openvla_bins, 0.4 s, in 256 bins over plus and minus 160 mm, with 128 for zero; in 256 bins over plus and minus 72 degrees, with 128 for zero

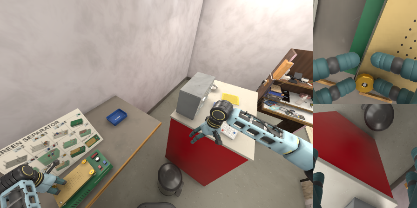R 257 186 563, 0 73 68, -100 0 0, 112, tips 19 -66 131, 19 66 131, -19 66 131, -19 -66 131. L -514 422 548, 2 67 74, 96 21 -20, 10, tips 19 13 107, 19 -13 106, -19 -18 109, -19 18 109. Base. Head 0 43. Camera 776, 0 -73 -68

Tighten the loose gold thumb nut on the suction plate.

128 128 128 128 128 128 255 128 128 128 128 128 128 128 128 128 128 128 128 135 134 121 127 181 178 23 128 128 128 128 128 128 128 128 128 128 128 128 128 128 128 128 128
